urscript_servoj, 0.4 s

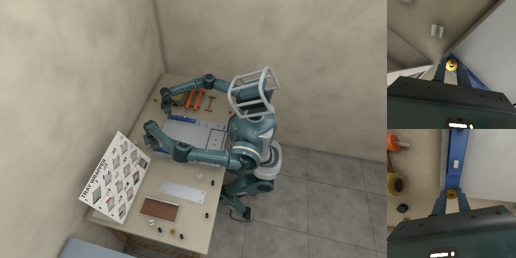R joints 92 19 -91 58 -88 91 -162, 594 -135 65, -1 0 -100, -35 94 1, 25. L joints 106 17 -120 61 -65 77 160, 591 145 66, 1 1 -100, -84 -54 -1, 24. Torso joints 285. Base. Camera 66 904 1334, 20 -59 -78, -96 -27 -5
servoj([1.6045, 0.3261, -1.5913, 1.0091, -1.5315, 1.5828, -2.8193]) # right
rq_move(196) # right
servoj([1.8521, 0.3030, -2.0901, 1.0700, -1.1316, 1.3359, 2.7884]) # left
rq_move(198) # left
set_torso([0.285])
set_base([0.000, 0.000, 0.0000])

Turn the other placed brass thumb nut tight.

servoj([1.6198, 0.3262, -1.6271, 1.0098, -1.5035, 1.5636, -1.9570]) # right
rq_move(210) # right
servoj([1.8244, 0.3219, -2.0292, 1.0815, -1.1879, 1.3561, 1.9389]) # left
rq_move(210) # left
set_torso([0.286])
